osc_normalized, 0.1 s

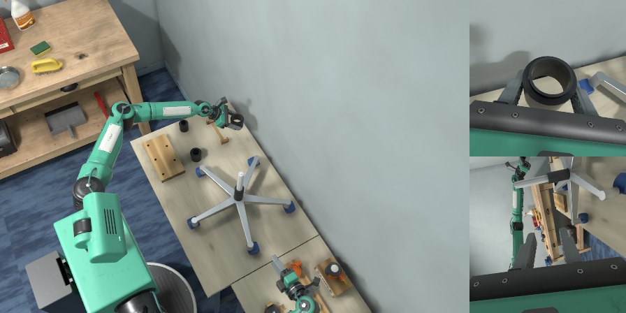R 568 -246 281, 1 97 -26, -1 -26 -97, 36. L 818 439 169, 74 -38 -56, -46 -89 0, 64. Base. Camera 182 -493 1781, 28 41 -87, 86 -51 4

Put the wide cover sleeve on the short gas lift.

[0.000, 0.000, 0.000, 0.000, 0.000, 0.000, 0.35, -0.059, -0.105, 0.090, -0.005, 0.006, -0.103, -0.10, 0.000, 0.000, 0.000]
